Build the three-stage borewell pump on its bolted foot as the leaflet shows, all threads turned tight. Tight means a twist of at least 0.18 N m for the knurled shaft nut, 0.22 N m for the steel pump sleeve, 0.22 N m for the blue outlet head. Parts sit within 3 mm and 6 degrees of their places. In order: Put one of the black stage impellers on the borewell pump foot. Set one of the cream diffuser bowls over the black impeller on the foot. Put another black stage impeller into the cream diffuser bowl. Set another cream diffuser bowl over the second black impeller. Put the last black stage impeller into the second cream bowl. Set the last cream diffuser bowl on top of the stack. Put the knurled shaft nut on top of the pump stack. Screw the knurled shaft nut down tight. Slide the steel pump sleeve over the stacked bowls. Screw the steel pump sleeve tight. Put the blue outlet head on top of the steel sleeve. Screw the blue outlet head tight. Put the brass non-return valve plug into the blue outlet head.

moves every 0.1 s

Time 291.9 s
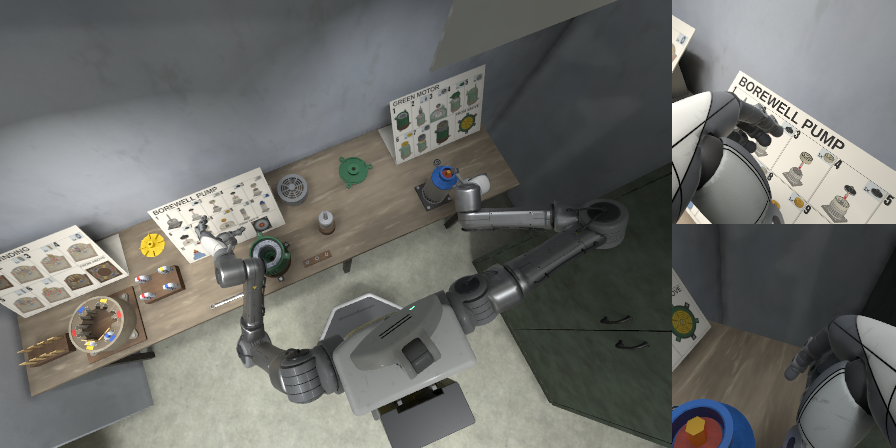C574 R612801373486592537594501534053t511503634i516599635m507547580r489543571e666720308 L398785333516564575598500479104t508515630i525383632m507383633r488382628e423818230

R504504492502498501500t498489499i500511500e512524486
R503504492502498501500t498489499i500510499e510524487
R502505493502498500500t499491499i501507499e508524489
R503504494502498500500e508523487
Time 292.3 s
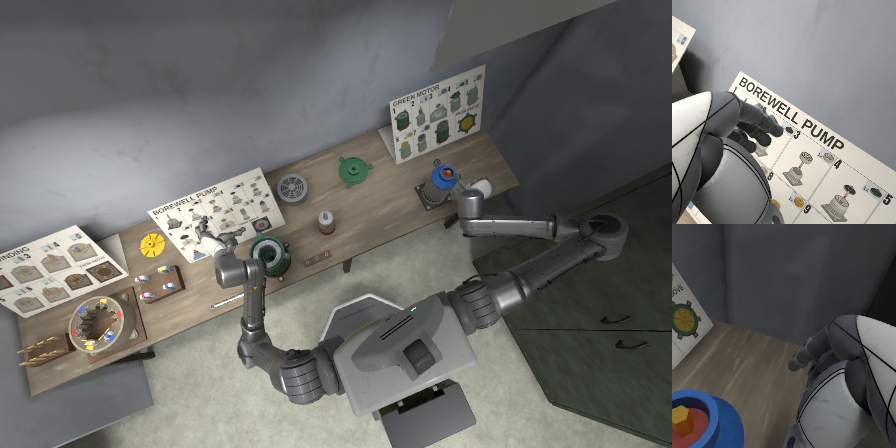C574 R614803370484591539593500537072t509491633i516611635m507547580r489543571e670729303 L399785332516564575598500479104t508515630i525383632m507383633r488382628e423818229

R502505494502498501500e509522486
R502505493502498501500i500501500e508520487
R502504493502498500500e506521488
R503504493502498500500e506519487 Le500499500
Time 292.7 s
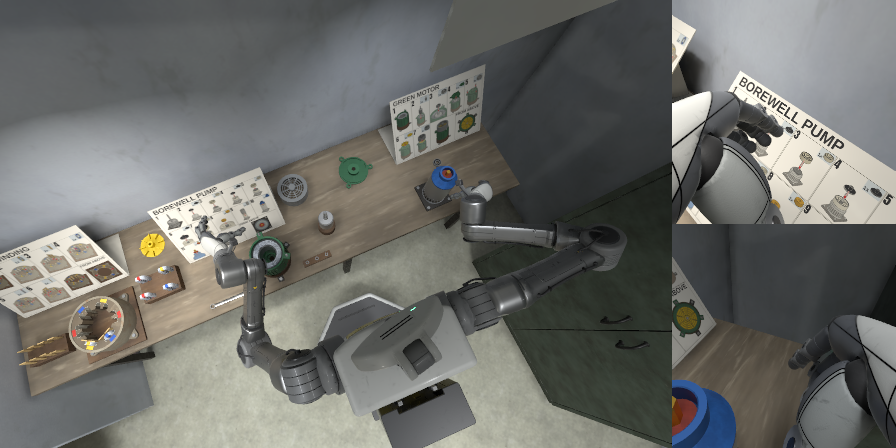C574 R615805368482590540592500539073t509490633i517612634m507547580r489543571e673737297 L399785332516564575598500479104t508515630i525383632m507383633r488382628e423819230

R502505493502498501500e505517487
R502504493503498501500e505512487
R505515485506494502500
R508526474509488505500e512494466
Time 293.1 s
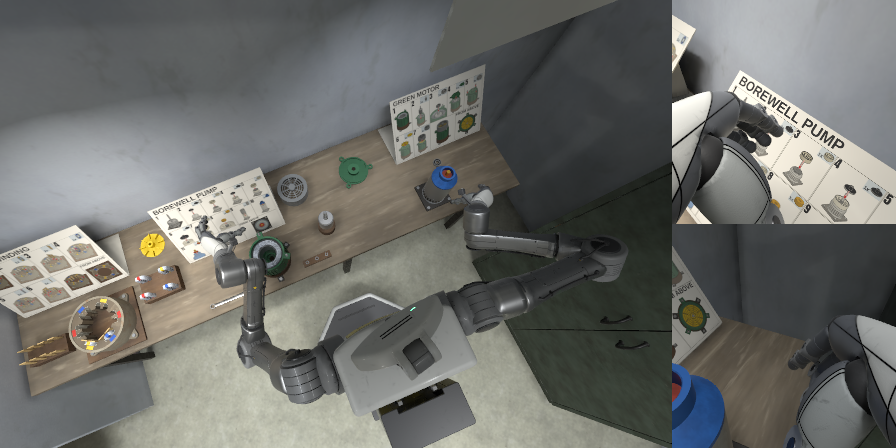C574 R616810364477587544589500546073t509490633i517612634m507547580r489543571e676741290 L399785333516564575598500479104t508515630i525383632m507383633r488382628e423819230

R509536465511484507500e515502448
R510541459513481509500e515533416
R511544457513480510500e506559387
R513542458512481510500e488566375
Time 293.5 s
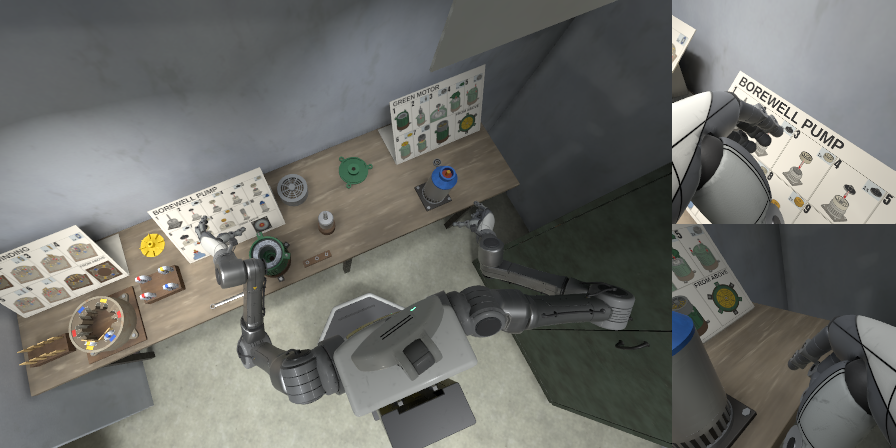C574 R619826349455575549574500567073t509490633i517612635m507547580r489543571e681751258 L399784332516564575598500479104t508515630i525383632m507383633r488382628e423818229

R512538462511483510500e468566381
R509531470508486509500e459558407
R506523479505490506500e461545437
R502512489503495504500e475527467
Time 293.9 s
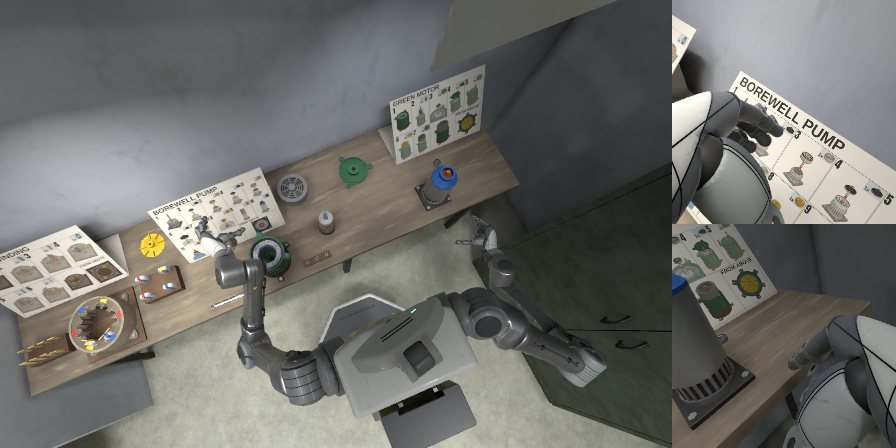C574 R622837338440565547561500579073t509490633i517612635m507547580r489543571e667774220 L399785332516564575598500479104t508515630i525383632m507383633r488382628e423818230

hold
hold
hold
hold
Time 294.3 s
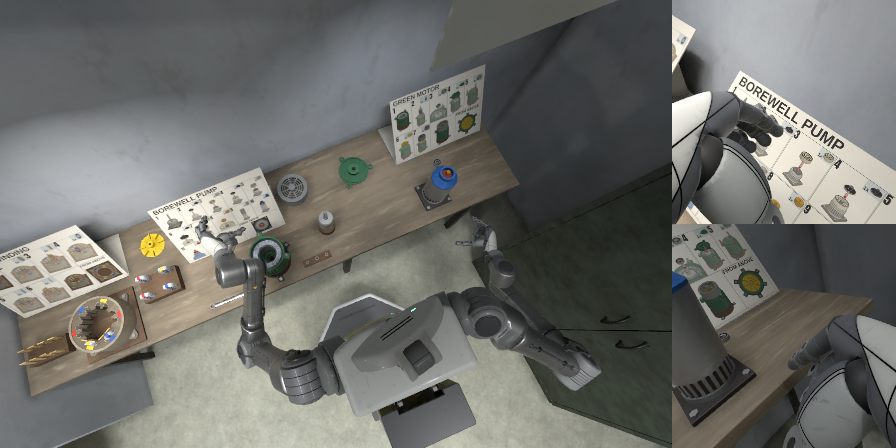C574 R622838338439564547561500579073t509490633i517612635m507547580r489543571e664776217 L399785332516564575598500479104t508515630i525383632m507383633r488382628e423818230

hold
R500499499
hold
hold
